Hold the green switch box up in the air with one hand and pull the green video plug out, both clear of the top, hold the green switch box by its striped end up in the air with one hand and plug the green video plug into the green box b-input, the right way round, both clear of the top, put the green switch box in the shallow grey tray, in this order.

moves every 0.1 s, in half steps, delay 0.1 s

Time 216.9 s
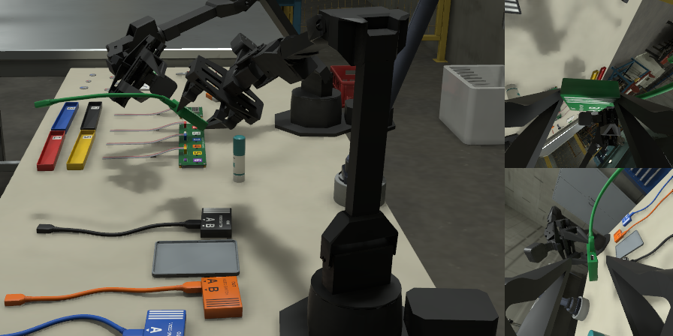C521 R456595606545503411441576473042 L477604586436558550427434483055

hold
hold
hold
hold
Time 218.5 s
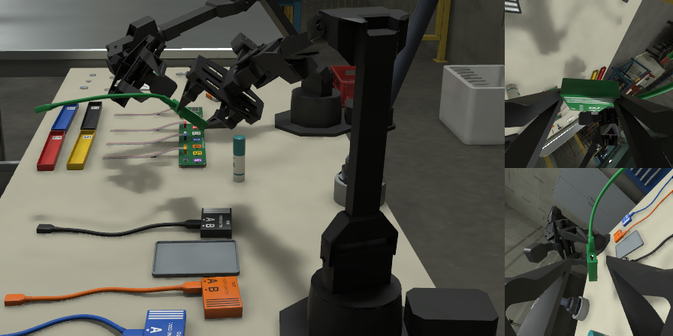C521 R456595606545503411441576473042 L477604586436558550427434483055

R530498441490502496500
R534494434489502498500
R532488433487502499500
R531484437
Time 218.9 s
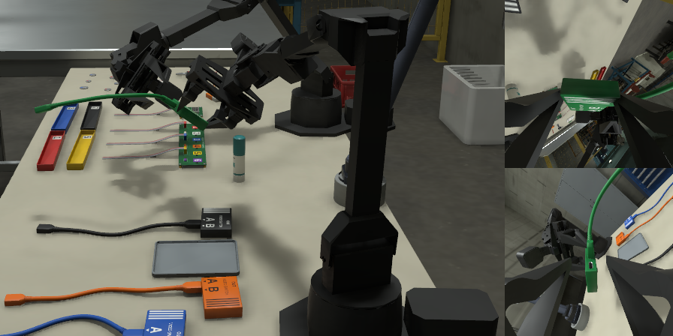C521 R459596598543499410442577472042 L477604586436558550427434483055

R530480441492500501500
R525476450
R520472459492500503500
R511474472
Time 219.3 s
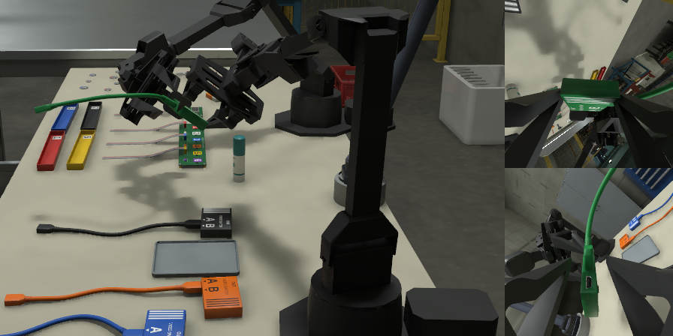C521 R464597589543497410443577470042 L477604586436558550427434483055

hold
R501474493
R501472496
R501472496495500503460
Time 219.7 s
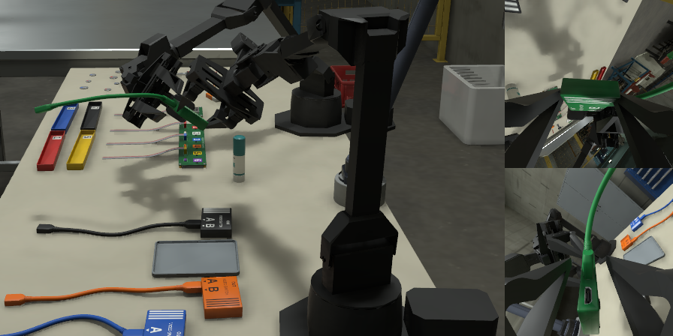C521 R465597586543496410444577470042 L477604586436558550427434483055

R502468494495500503460 L505472507
R504466493495500503460 L507472504505502504500
R505466494
R505466494495500503500
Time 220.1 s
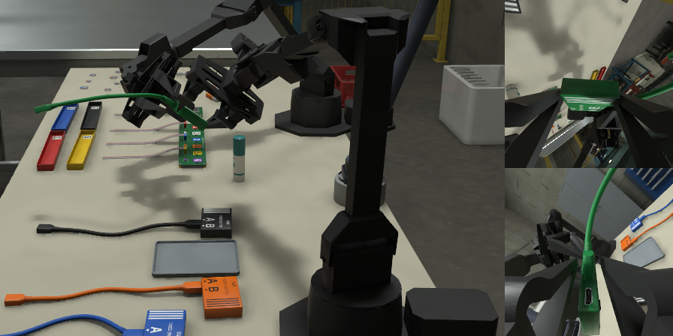C521 R465597586543496410443577470022 L477604586435558549427434483055

hold
L506470505506502502500
hold
R508470497 L505468504
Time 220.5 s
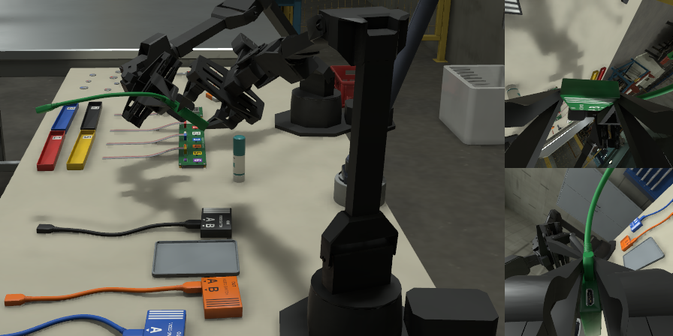C521 R465597586542496410443577470010 L477604586435558549427434483055

R522482490497494503500 L488454495509498505500
R537496485500490503500 L472440486512492508500
R552508479503486503500 L454430476515488510500
R566516476506482502500 L441422467516486512500
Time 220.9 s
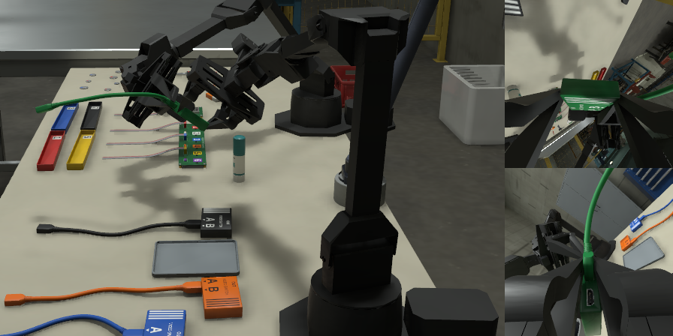C521 R465597586542496410443577470010 L478604585435559549427434483055

R569518475 L439422466515484513500
L438422465
R569518475 L439422466
hold
R572520475 L438422465
R582522470507478501500 L429414460518482513500
R594526465507474501500 L419406453519478514500
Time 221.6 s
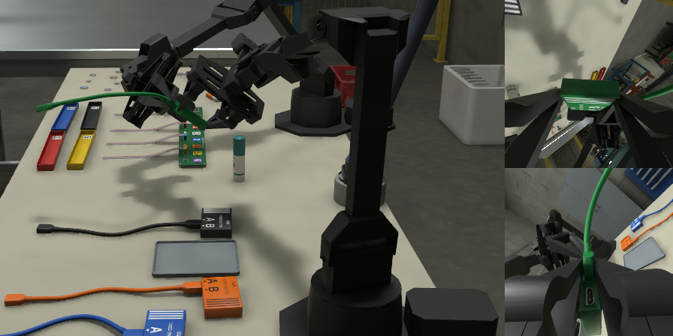C521 R465597586542496410444577470010 L477604585435558549427433483055

R606530460508472499500 L408398447521474516500
R616536455508470499500 L398392443521472516500
R619538455510468498500 L394390439520472517500
R620540453 L391388440521470518500
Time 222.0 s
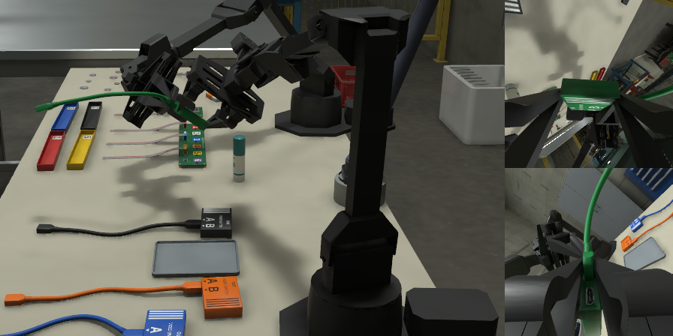C521 R465597586542495409444577470010 L477604585435558549427434482055

R622542455 L392388441520472517500
R620540456510468501500 L397392445520474517500
R598528463509474502500 L422406462517482514500
R570512474505482504500 L449424479514488512500
R543488484500490506500 L478448494511498509500
R520468496496496507500 L506470508506504505500
R505456504494500510500 L519482514505508504500
R493448508491504511500 L530492518500512503500
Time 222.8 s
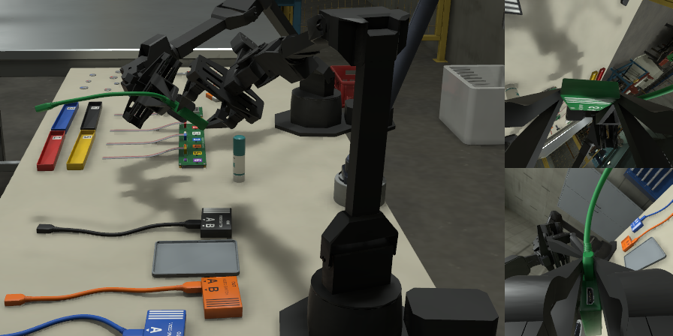C521 R465597586542495409444577470010 L477604585435558548427434482055

R491444511 L531494519
R492446509492504509500 L528492516
R499452504493502508500 L518484513503508503500
R506458500495498506500 L508474509506504502500
R508460499 L505472507
